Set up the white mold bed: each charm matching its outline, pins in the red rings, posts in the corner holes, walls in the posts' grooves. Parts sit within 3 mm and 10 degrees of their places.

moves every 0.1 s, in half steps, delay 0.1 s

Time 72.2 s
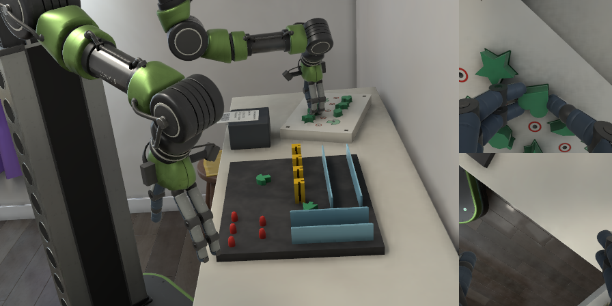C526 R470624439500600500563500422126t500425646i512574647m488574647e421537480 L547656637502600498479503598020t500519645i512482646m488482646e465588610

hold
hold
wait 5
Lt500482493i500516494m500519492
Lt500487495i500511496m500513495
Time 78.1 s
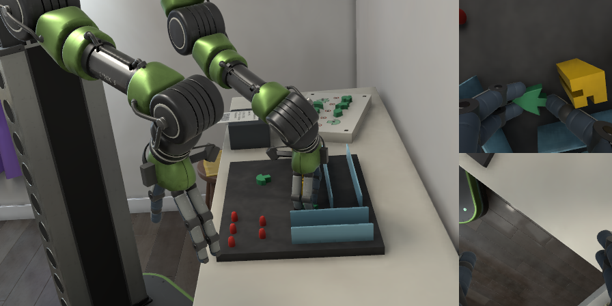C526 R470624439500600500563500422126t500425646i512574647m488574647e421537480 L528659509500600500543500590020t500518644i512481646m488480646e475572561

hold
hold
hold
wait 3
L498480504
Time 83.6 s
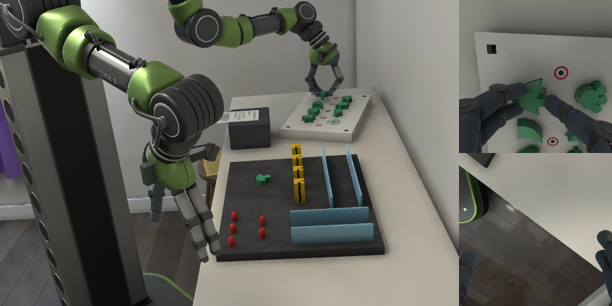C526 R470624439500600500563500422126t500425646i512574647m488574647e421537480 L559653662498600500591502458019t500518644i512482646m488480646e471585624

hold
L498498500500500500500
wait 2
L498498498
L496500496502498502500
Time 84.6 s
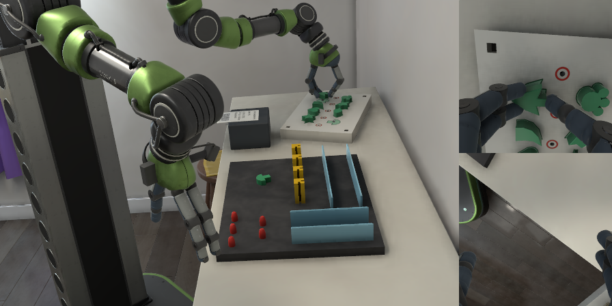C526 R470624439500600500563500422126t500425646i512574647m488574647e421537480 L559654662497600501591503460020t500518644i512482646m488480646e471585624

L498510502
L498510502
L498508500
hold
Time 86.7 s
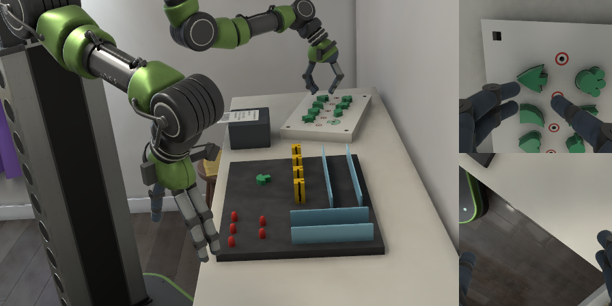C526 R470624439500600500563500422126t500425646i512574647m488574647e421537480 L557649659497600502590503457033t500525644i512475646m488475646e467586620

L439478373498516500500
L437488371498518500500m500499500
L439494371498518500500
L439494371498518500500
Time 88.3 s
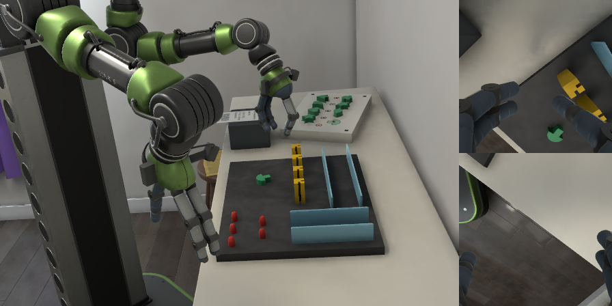C526 R470624439500600500563500422126t500425646i512574647m488574647e421537480 L516641571499600501566501425036t500527645i512474646m488474646e424588615

L445534383498516500500
L454554400498514500500
L470562436496512500500
L484560467
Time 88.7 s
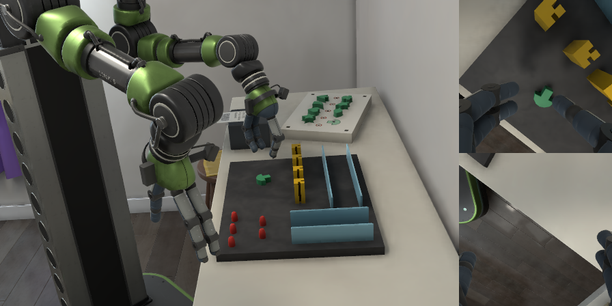C526 R470624439500600500563500422126t500425646i512574647m488574647e421537480 L507646551500600501559501419036t500527645i512474646m488474646e430588619

L493540490
L498520498
hold
L498500500500500500500
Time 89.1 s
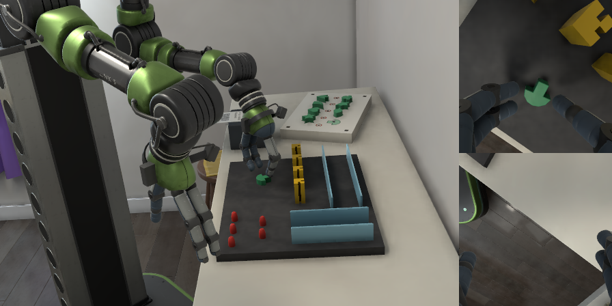C526 R470624439500600500563500422126t500425646i512574647m488574647e421537480 L505654546500600500556500417036t500527645i512474646m488474646e431588619

hold
hold
L498508502
L498518502
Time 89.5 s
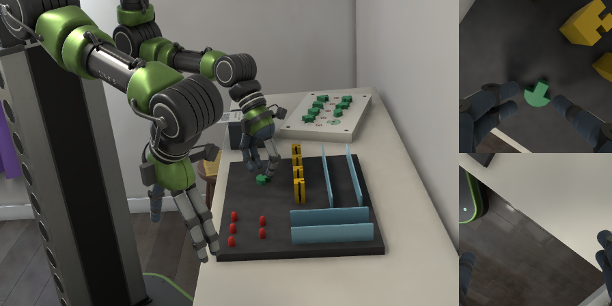C526 R470624439500600500563500422126t500425646i512574647m488574647e421537480 L505654546500600500556500417036t500527645i512474646m488474646e431588619

L498524502
L500524502500498500500t500496500i500503500m500503500
L500518502t500488500i500511500m500511500
L498512502t500489500m500511500
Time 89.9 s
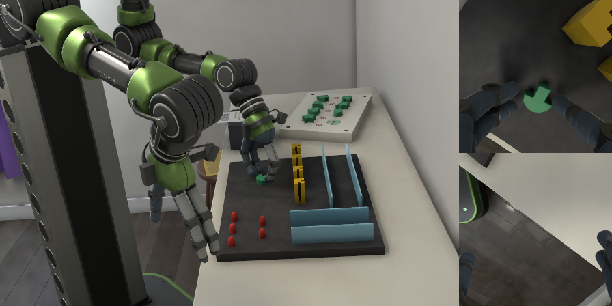C526 R470624439500600500563500422126t500425646i512574647m488574647e421537480 L505657546500600500556500417035t500526645i512475646m488474646e432589619

Lt500498499i500501500m500502500
Lt500493497i500504499m500506498
Lt500485493i500509496m500512495
Lt500481492i500514495m500516494
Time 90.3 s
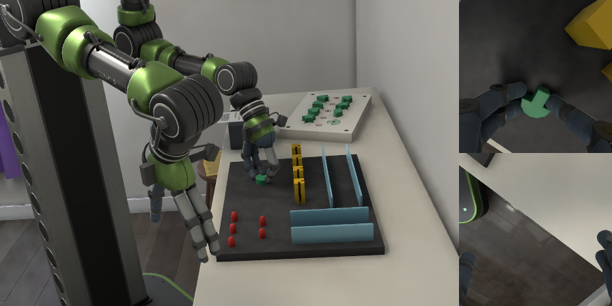C526 R470624439500600500563500422126t500425646i512574647m488574647e421537480 L505659547500600500557500418021t500519645i512482646m488480646e432589619

Li500510496m500517494
Lt500485494i500504499m500521492
Lt500485494m500522492
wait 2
L500480500500502500500
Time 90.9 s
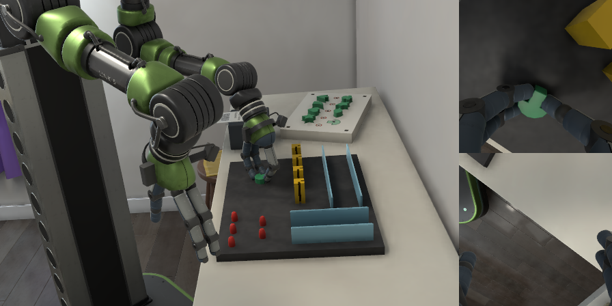C526 R470624439500600500563500422126t500425646i512574647m488574647e421537480 L505659547500600500557500418012t500514643i512490643m488479646e432589619

L500460502500508500500
L504446508500528500500
L509444518502552500500
L520448531502570500500
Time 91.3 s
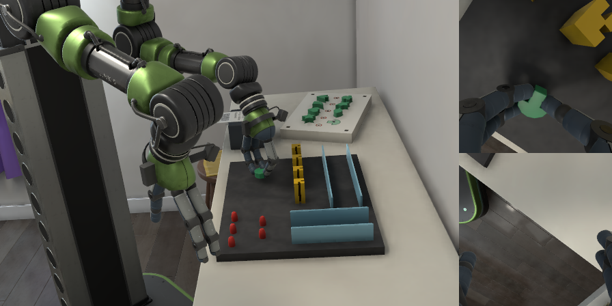C526 R470624439500600500563500422126t500425646i512574647m488574647e421537480 L505654547500600500552500415012t500514643i512490644m488479646e431588619

L530456542500580500500
L539464554500584498500
L543474560498586496500
L544480564497584490500m500523491
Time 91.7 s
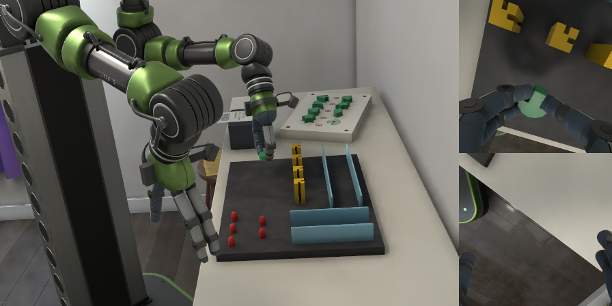C526 R470624439500600500563500422126t500425646i512574647m488574647e421537480 L510647553500600501512501401012t500514643i512490644m488479646e433589614

L544486564497584486500
L542490564499582480500
L540494564501580474500
L538496562502576466500
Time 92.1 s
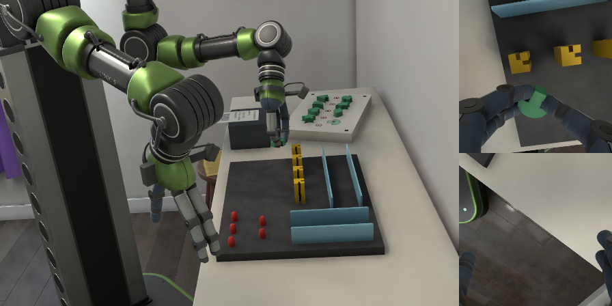C526 R470624439500600500563500422126t500425646i512574647m488574647e421537480 L518644564507600498464501407012t500514643i512490644m488479646e438590609

L535498560504574460500
L535498558508572458500
L535498558514572457500
L537496558522572461500
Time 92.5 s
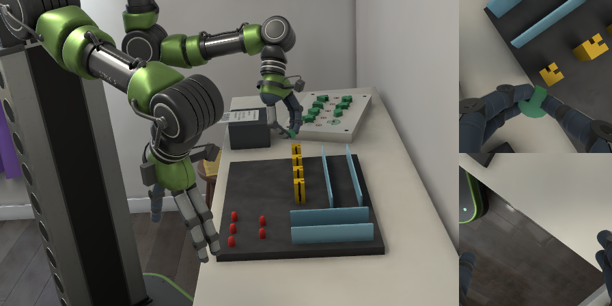C526 R470624439500600500563500422126t500425646i512574647m488574647e421537480 L525644574526596492429513431012t500514643i512490644m488479646e438590609

L537496558528572466500
L539496560535570474500t500486495i500503500m500524490
L539498560539570478500
L541498560543570484500
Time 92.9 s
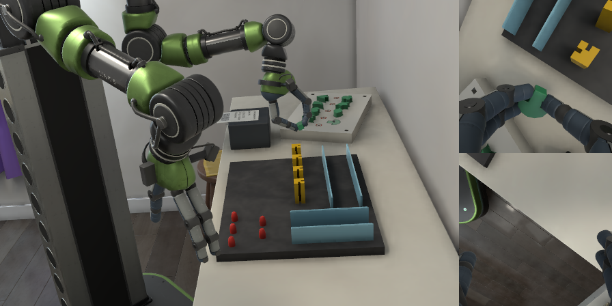C526 R470624439500600500563500422126t500425646i512574647m488574647e421537480 L532643584542590490413537468012t500514643i512490644m488479646e438590608

L539498560543572488500
L539496558544572492500
L539496558544572496500
L541496558544572500500
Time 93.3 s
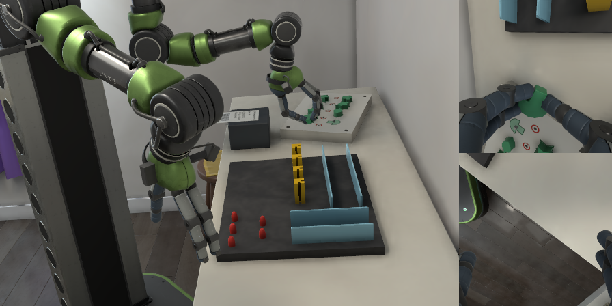C526 R470624439500600500563500422126t500425646i512574647m488574647e421537480 L539643594546588493413547515013t500514644i512490644m488479646e443590607

L541498558544572504500
L539500558541572510500
L539502556537572516500
L539506554531572524500
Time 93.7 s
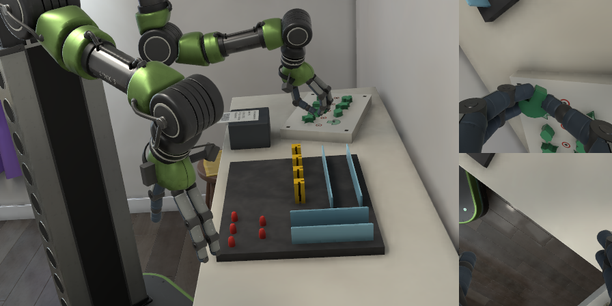C526 R470624439500600500563500422126t500425646i512574647m488574647e421537480 L546643602544590495426539555013t500514644i512490644m488479646e449590607

L537508552528572532500
L537512550520570541500
L535518544514570543500
L530526540510568539500
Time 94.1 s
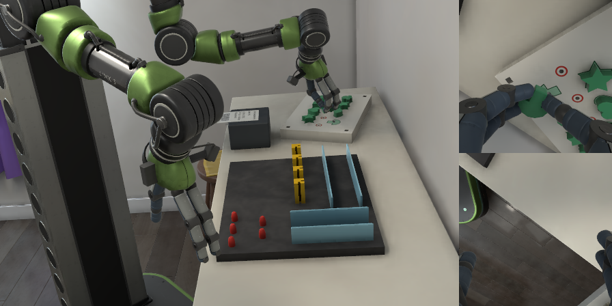C526 R470624439500600500563500422126t500425646i512574647m488574647e421537480 L553645612525597496457515589013t500514644i512490644m488479646e460589606

L522532533506568534500
L511532521503556522500
L505528514501544512500
L500518504500526504500
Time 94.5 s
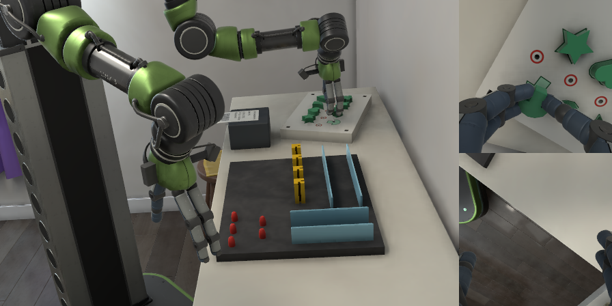C526 R470624439500600500563500422126t500425646i512574647m488574647e421537480 L558650618503600495492505600013t500514644i512490644m488479646e471586606

L498508502
hold
hold
Li500501499m500524489
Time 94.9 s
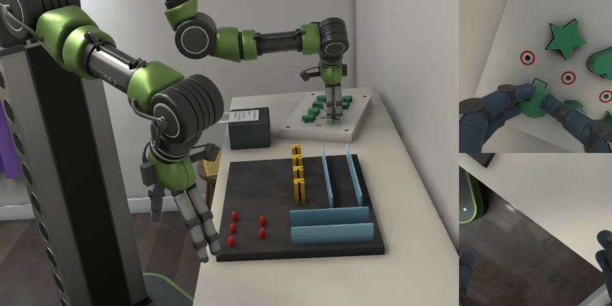C526 R470624439500600500563500422126t500425646i512574647m488574647e421537480 L558653619500600495503505600013t500514644i512490644m488479646e471586606

hold
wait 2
L496496498
hold
hold
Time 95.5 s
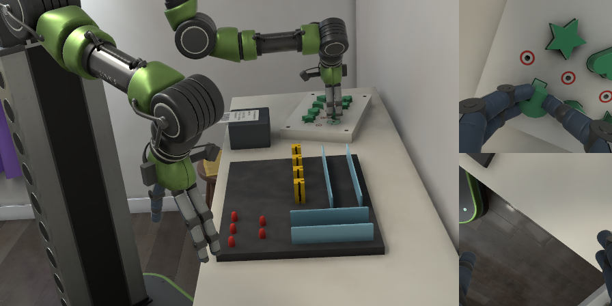C526 R470624439500600500563500422126t500425646i512574647m488574647e421537480 L558653619500600495503505600013t500515644i512490644m488480646e471586606

hold
L498498500
L498502500500502498500
L498506498500504498500
L498510498
L498510500
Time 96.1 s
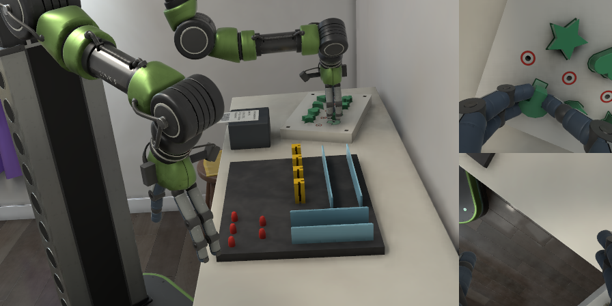C526 R470624439500600500563500422126t500425646i512574647m488574647e421537480 L558653618501600495504505600013t500515644i512490644m488480646e470586606

L498508500
L498508500
L496510500
L496514500t500486494i500500501m500524489
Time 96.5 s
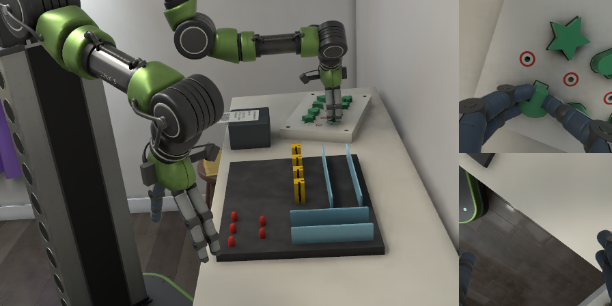C526 R470624439500600500563500422126t500425646i512574647m488574647e421537480 L558655618501600495505505600012t500514644i512490644m488480646e470586606

hold
hold
hold
hold
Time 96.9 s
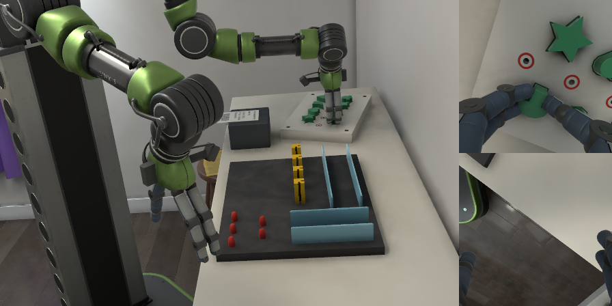C526 R470624439500600500563500422126t500425646i512574647m488574647e421537480 L558656618501600495505505600013t500514644i512489645m488480646e471586606

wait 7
Lt500490496i500501499m500519492
L498500500t500497499i500501500m500507498
L498498500t500501500i500499500m500499500
Lt500502500i500497500m500498500
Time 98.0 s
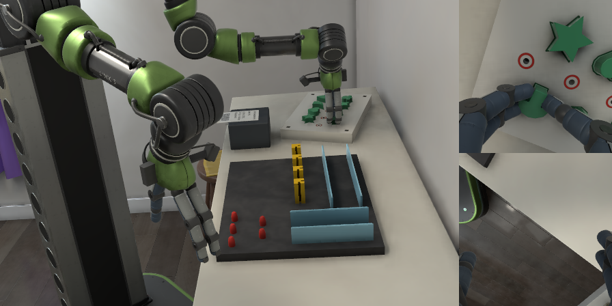C526 R470624439500600500563500422126t500425646i512574647m488574647e421537480 L558656618501600495505505600013t500515644i512489645m488479646e471586606

Lt500503500i500496500m500497500
L496494500t500504500i500495500m500497500
L496476496500502500500t500507501i500489501m500496500
L493456490500504500500t500508502i500490502
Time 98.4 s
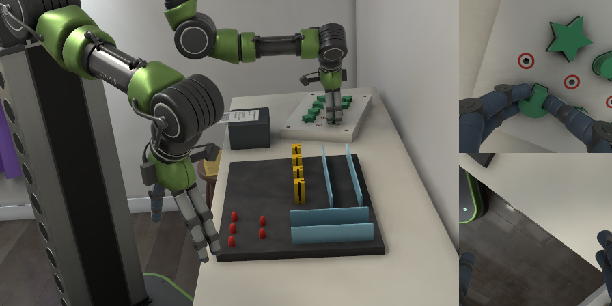C526 R470624439500600500563500422126t500425646i512574647m488574647e421537480 L558656618501600495505505600020t500518644i512486645m488476646e471586606

L482440463500510500500t500505501m500501500
L466436432502516500500t500498501i500502501m500504500
L450448401502522500500m500511500
L443464383502524500500t500496500
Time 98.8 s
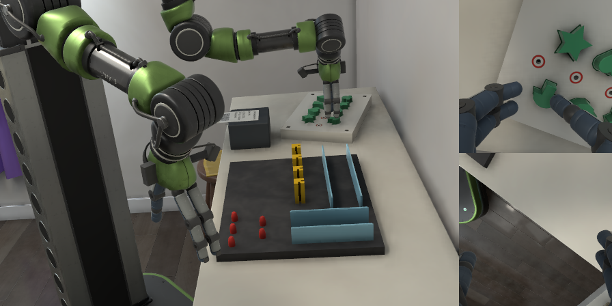C526 R470624439500600500563500422126t500425646i512574647m488574647e421537480 L556648613501600495510504599030t500524645i512478646m488475646e467587605

L439482375500524500500t500495500i500505500m500504500
L439492371500524500500t500499500i500501500
L439496371500524500500t500494498i500504499m500503499
L439498371500524500500t500498500i500502500m500503500
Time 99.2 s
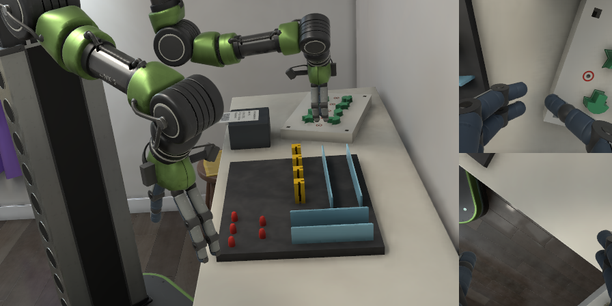C526 R470624439500600500563500422126t500425646i512574647m488574647e421537480 L546644593501600497524503597019t500519645i512483646m488482646e458589603

L439498371500522502500t500493498i500505499m500505499
L439500369500522502500t500487495i500510497m500509497
L439500369500524500500t500498500i500502500m500502500
L439500369500524500500t500505502i500497501m500497501
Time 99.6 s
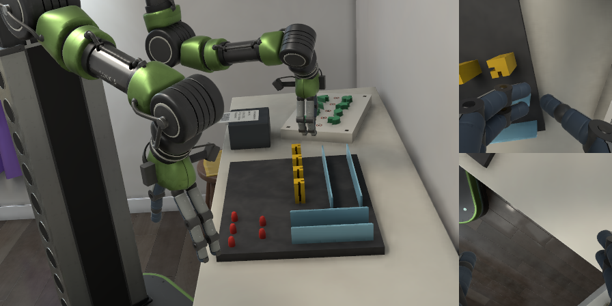C526 R470624439500600500563500422126t500425646i512574647m488574647e421537480 L536643571500600498536502593006t500511643i512488645m488487645e455589601

L439500371500524500500m500495502
L439500371500524500500
L441498371500524500500t500502501
L441498369500524500500
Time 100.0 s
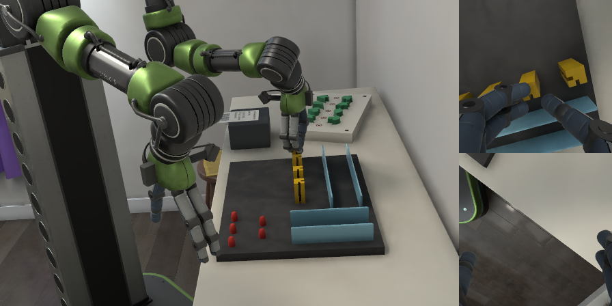C526 R470624439500600500563500422126t500425646i512574647m488574647e421537480 L526644549500600499549501587013t500515645i512486646m488485646e456589596

L441498369500524500500
L439500371500524502500
L439504371500524502500
L439510373498524500500
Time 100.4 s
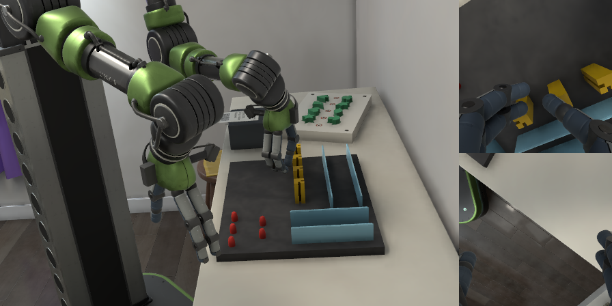C526 R470624439500600500563500422126t500425646i512574647m488574647e421537480 L517644530501600500560500580014t500516646i512485646m488485646e458587586

L441522379498522500500
L448536391500522500500
L462544422500518500500
L475546451500514500500
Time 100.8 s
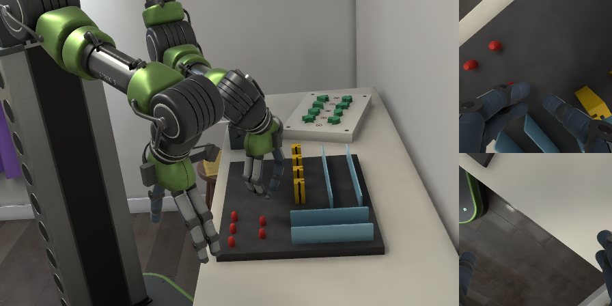C526 R470624439500600500563500422126t500425646i512574647m488574647e421537480 L506647506500600500571500570014t500516646i512485646m488485646e459583573

L489532479
L496516494
hold
hold
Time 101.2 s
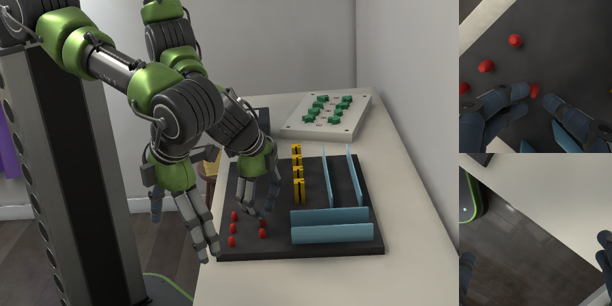C526 R470624439500600500563500422126t500425646i512574647m488574647e421537480 L503653500500600501575499566014t500516646i512485646m488485646e459580567

hold
hold
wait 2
L500500502
hold
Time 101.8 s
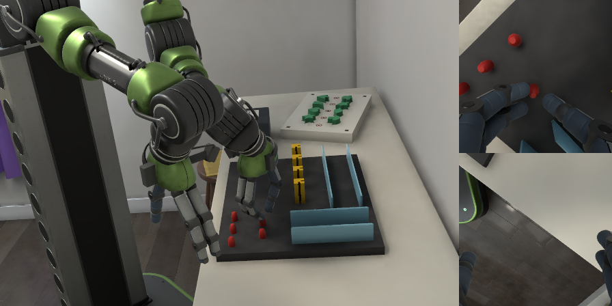C526 R470624439500600500563500422126t500425646i512574647m488574647e421537480 L503654500500600500575500566014t500516646i512485646m488485646e459580568

hold
L500498502
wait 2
L498508502
L498520502
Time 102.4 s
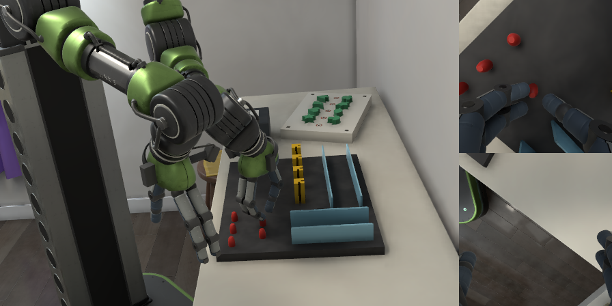C526 R470624439500600500563500422126t500425646i512574647m488574647e421537480 L503654500500600500575500566014t500516646i512485646m488485646e459580568

L498528502
L498528502
L498520502498500500500
hold
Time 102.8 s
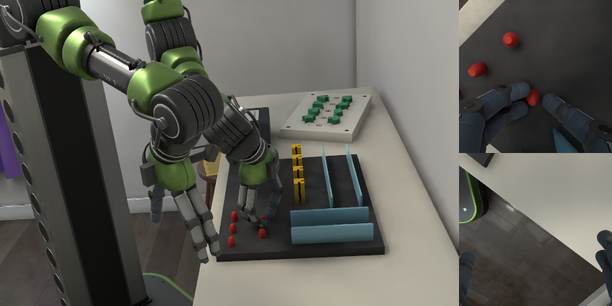C526 R470624439500600500563500422126t500425646i512574647m488574647e421537480 L503658500500600500575500566014t500516646i512485646m488485646e460579566

hold
Lt500496500i500503500m500504500
Lt500495500i500504500
Lt500495500m500505500
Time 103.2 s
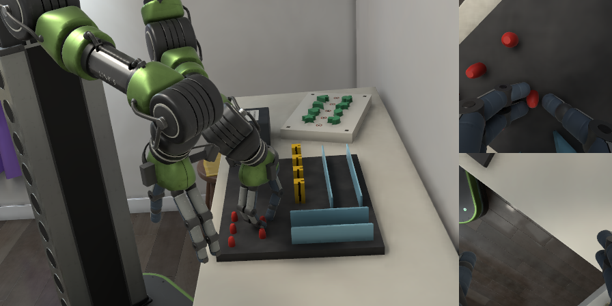C526 R470624439500600500563500422126t500425646i512574647m488574647e421537480 L503659500500600500575500566011t500515646i512486646m488486646e460579566

Lt500495500i500504500m500505500
Lt500495500i500504500m500505500
L498502502t500499500i500499500m500505500
Lt500497498i500502499m500502499
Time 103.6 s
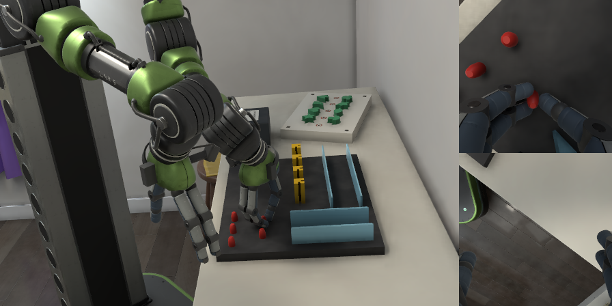C526 R470624439500600500563500422126t500425646i512574647m488574647e421537480 L503659500500600500575500566004t500512646i512489647m488491647e460579566

Lt500493497i500504498m500503498
Lt500491496i500507497m500505497
L498498502
L498494502m500506498
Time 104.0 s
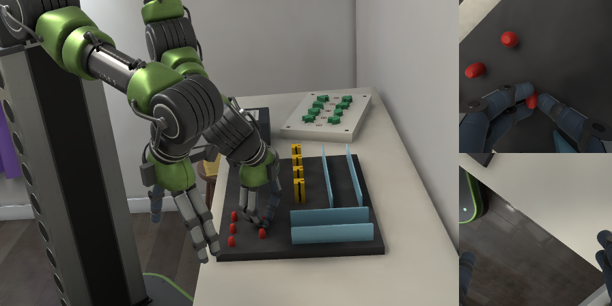C526 R470624439500600500563500422126t500425646i512574647m488574647e421537480 L503659500500600500575500566002t500510645i512490646m488491646e460579566

L498486502
L498480502
L498474502
L498472502
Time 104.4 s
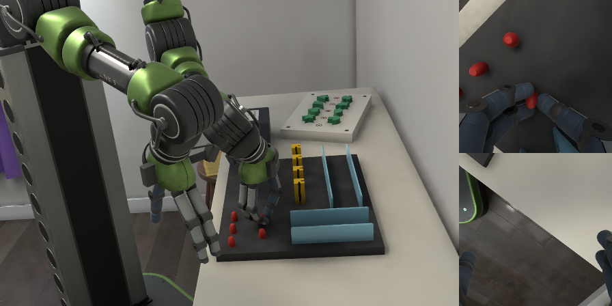C526 R470624439500600500563500422126t500425646i512574647m488574647e421537480 L503657500500600500575500566001t500509645i512490646m488493646e460580567

L500478502
hold
hold
L498498502
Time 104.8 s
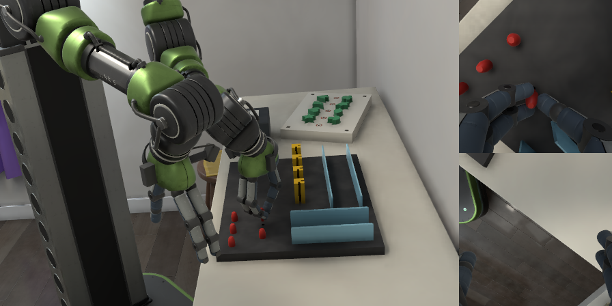C526 R470624439500600500563500422126t500425646i512574647m488574647e421537480 L503654500500600500575500566001t500509645i512490646m488493646e459580568

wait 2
L501480510
L507460522500498500500
L519446551500494500500
L529444583498492500500
